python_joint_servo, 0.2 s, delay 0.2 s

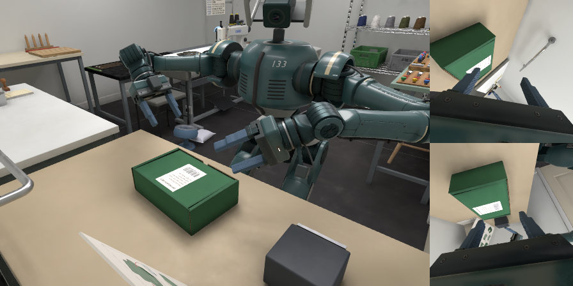R joints 89 53 -73 105 -63 70 -34, 453 -111 190, 5 67 -74, -100 8 1, 75. L joints 80 70 -75 116 -79 32 -78, 512 167 187, 55 -72 -43, 57 -4 82, 88. Torso joints 265. Base. Camera 930 487 501, -67 -58 -47, -65 76 -1
right.servo_j([1.552, 0.932, -1.277, 1.835, -1.099, 1.225, -0.595])
right.gripper.move(0.075)
left.servo_j([1.392, 1.223, -1.314, 2.020, -1.375, 0.559, -1.364])
left.gripper.move(0.088)
torso.move(0.265)
base.move(0.000, 0.000, 0.000)

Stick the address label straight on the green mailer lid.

right.servo_j([1.562, 0.997, -1.239, 1.816, -1.045, 1.297, -0.650])
right.gripper.move(0.110)
left.servo_j([1.392, 1.223, -1.314, 2.019, -1.374, 0.560, -1.364])
left.gripper.move(0.110)
